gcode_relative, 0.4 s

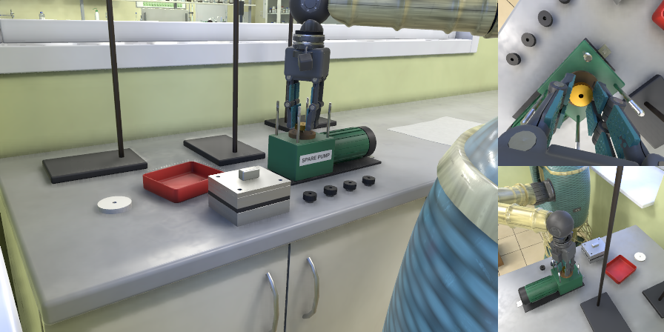R 698 -304 123, 1 0 -100, 88 47 1, 28. Camera 33 302 320, 77 -54 -32, -57 -82 2

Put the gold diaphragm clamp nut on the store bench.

G91 G1 X0.5 Y-0.9 Z5.2 A-0.5 B0.1 C38.9 S0.0
